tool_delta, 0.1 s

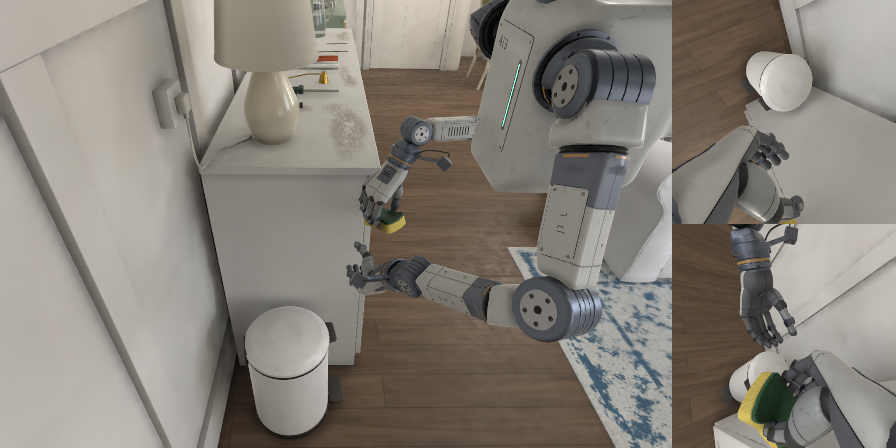R 128 597 825, 3 99 15, -73 12 -67, 42, tips 16 12 125, 21 70 126, 4 68 126, -13 64 123, -27 64 109. L 56 632 712, -35 3 94, 17 -98 10, 50, tips 15 -15 125, 21 -79 125, 4 -79 125, -12 -80 122, -27 -82 109. Camera 1360, 1 60 80, 100 -2 0

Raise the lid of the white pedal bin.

R502503520500500500485t499508500i500496500m500498499r500499499 L496480501500500500501t500500500i500500500m500500500
